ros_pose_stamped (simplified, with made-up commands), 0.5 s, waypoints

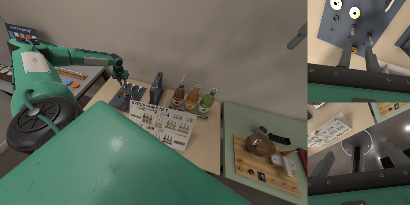R 485 -125 710, 0 0 -100, 0 -100 0, 110. L 485 599 202, 0 -1 -100, 50 -86 1, 28. Base. Head 35 54. Camera 113 44 827, 47 33 -81, 57 -82 0
right_pose: {position: {x: 0.4846, y: -0.1248, z: 0.7101}, orientation: {x: 1.000, y: 0.000, z: -0.001, w: 0.001}}
right_gripper: {position: 0.1100}
left_pose: {position: {x: 0.4846, y: 0.5988, z: 0.2020}, orientation: {x: 0.965, y: 0.261, z: -0.001, w: 0.006}}
left_gripper: {position: 0.0279}
base: {forward: 0.0000, left: 0.0000, turn_left: 0.000}
head: {pan: 0.612, tilt: 0.950}

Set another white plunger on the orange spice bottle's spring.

right_pose: {position: {x: 0.4857, y: -0.1248, z: 0.7098}, orientation: {x: 1.000, y: 0.000, z: -0.001, w: 0.000}}
left_pose: {position: {x: 0.4760, y: 0.6180, z: 0.1389}, orientation: {x: 0.965, y: 0.261, z: 0.003, w: 0.005}}
